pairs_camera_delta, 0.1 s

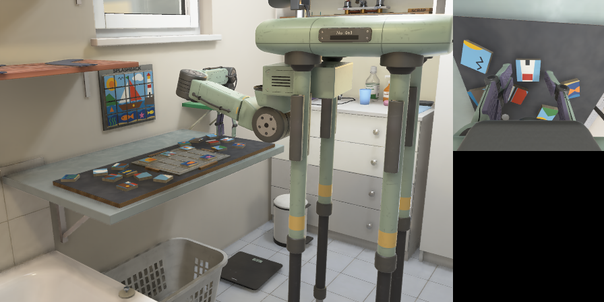R 3 -81 1943, 1 96 26, 82 14 -56, 59. Base. Camera 490, -2 -96 -26

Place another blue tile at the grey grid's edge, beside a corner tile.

position x=-1 y=+7 z=+2 rotation rx=+0.1 ry=+0.1 rz=+0.0 | base forward=+0 left=+0 turn_left=+0.0
